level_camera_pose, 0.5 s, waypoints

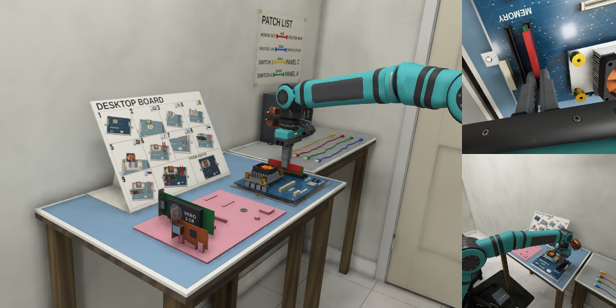R 204 374 1220, 0 100 0, -59 0 -81, 5. Base. Camera 1225, 2 28 96, 100 -6 0
R551593555500600500441500419005 B500500500

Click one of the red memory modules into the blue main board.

R551597555500600500441500420000
